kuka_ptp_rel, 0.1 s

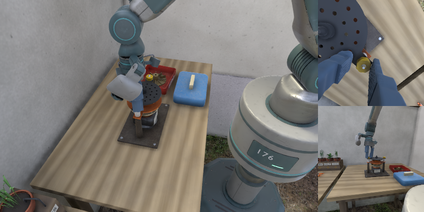R joints 56 28 103 8 52 -20, 349 -424 169, 7 9 -99, 65 75 11, 34. Torso joints 163. Base. Camera 711 -124 620, -61 -38 -69, -52 85 0

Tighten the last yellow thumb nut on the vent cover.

; hold
